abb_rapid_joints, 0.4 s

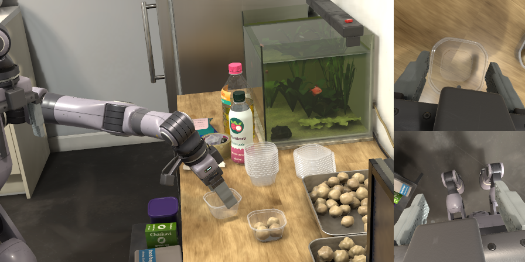R joints 137 -8 -107 57 -39 98 -119, 400 51 285, 0 0 -100, 0 -100 0, 94. L joints 78 33 -60 55 -138 98 -103, 622 412 56, 19 39 -90, 90 -43 1, 79. Torso joints 199. Camera 1448 -483 748, -65 65 -40, 73 67 -9
T_ROB_R: MoveAbsJ [136.9,-7.9,-107.2,57.3,-39.0,98.0,-118.5], vmax, fine, tool0;
T_ROB_R: g_MoveTo 94.0;
T_ROB_L: MoveAbsJ [78.1,32.6,-59.7,55.3,-138.1,98.0,-102.8], vmax, fine, tool0;
T_ROB_L: g_MoveTo 79.3;
Set_torso [198.7];

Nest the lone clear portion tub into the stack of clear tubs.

T_ROB_L: MoveAbsJ [85.9,33.3,-59.8,53.3,-136.0,102.0,-109.9], vmax, fine, tool0;
T_ROB_L: g_MoveTo 78.0;
